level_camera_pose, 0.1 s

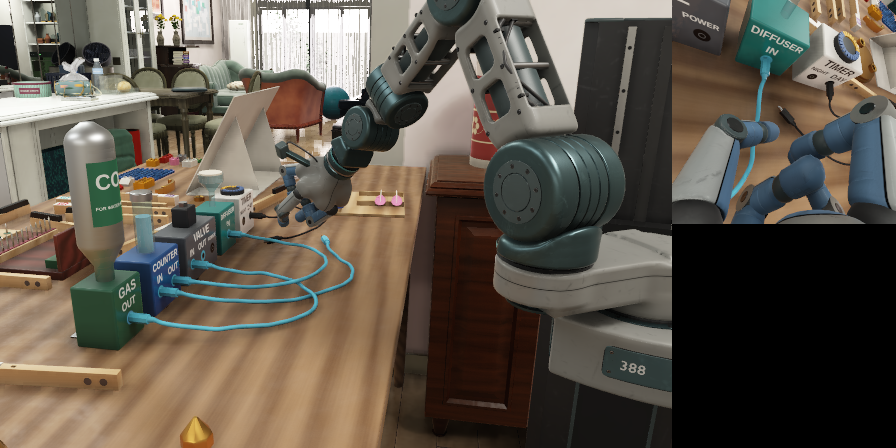R -79 312 1063, -52 71 48, 69 1 73, 21, tips 0 -20 157, 21 0 125, 0 20 157, 24 0 98. Base. Camera 380, 0 29 96, 100 0 0
R480578516448571548569501573021t500500500i500500500m500500500r500500500 B500500500

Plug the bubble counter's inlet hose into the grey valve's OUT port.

R484578516458571556580500560021r500500499
